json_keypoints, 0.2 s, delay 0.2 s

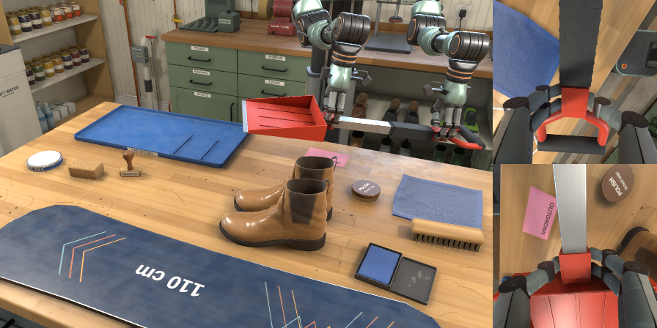R 615 -168 1078, 3 -16 -99, 100 1 3, 31, tips 0 -24 144, 12 24 146, -12 24 147. L 614 145 1031, 2 -10 -99, -100 -2 -2, 26, tips 0 22 144, 12 -21 146, -12 -22 146. Base. Camera 1643 -409 1550, -86 2 -51, 2 100 0
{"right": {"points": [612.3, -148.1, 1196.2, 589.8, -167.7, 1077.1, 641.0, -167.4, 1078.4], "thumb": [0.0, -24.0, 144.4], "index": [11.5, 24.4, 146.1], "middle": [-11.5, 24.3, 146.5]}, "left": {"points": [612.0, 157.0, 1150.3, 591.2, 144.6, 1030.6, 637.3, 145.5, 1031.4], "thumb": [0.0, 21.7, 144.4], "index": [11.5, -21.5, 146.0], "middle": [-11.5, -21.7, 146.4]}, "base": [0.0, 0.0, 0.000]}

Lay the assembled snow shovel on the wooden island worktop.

{"right": {"points": [611.2, -139.9, 1196.3, 595.9, -156.7, 1077.1, 632.4, -156.2, 1078.0], "thumb": [0.0, 10.8, 126.5], "index": [11.5, -3.7, 135.1], "middle": [-11.5, -4.6, 134.6]}, "left": {"points": [611.9, 148.4, 1153.4, 598.7, 133.6, 1034.0, 630.1, 134.0, 1034.6], "thumb": [0.0, -13.1, 125.5], "index": [11.5, 5.7, 134.0], "middle": [-11.5, 8.8, 133.2]}, "base": [-0.1, 0.0, 0.000]}
